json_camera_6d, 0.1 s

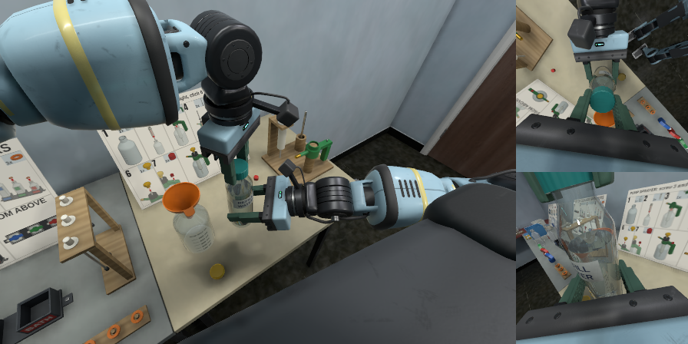R -48 74 506, -95 10 30, 13 -74 66, 55. L -40 -5 419, 0 67 74, -42 68 -61, 37. Base. Head -24 47. Camera 1384, 0 -68 -74
{"right": {"position": [-0.048, 0.074, 0.506], "rotation": [-0.294, -0.666, -0.686, 0.131, -0.739, 0.661], "gripper": 0.055}, "left": {"position": [-0.040, -0.005, 0.419], "rotation": [0.907, 0.312, -0.281, -0.420, 0.675, -0.606], "gripper": 0.037}, "base": [0.000, 0.000, 0.000], "head": [-0.422, 0.829]}

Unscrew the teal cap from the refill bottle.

{"right": {"position": [-0.048, 0.074, 0.506], "rotation": [-0.305, -0.669, -0.677, 0.132, -0.734, 0.666], "gripper": 0.046}, "left": {"position": [-0.041, -0.006, 0.418], "rotation": [1.000, 0.002, 0.006, 0.002, 0.749, -0.662], "gripper": 0.000}, "base": [0.000, 0.000, 0.000], "head": [-0.421, 0.829]}
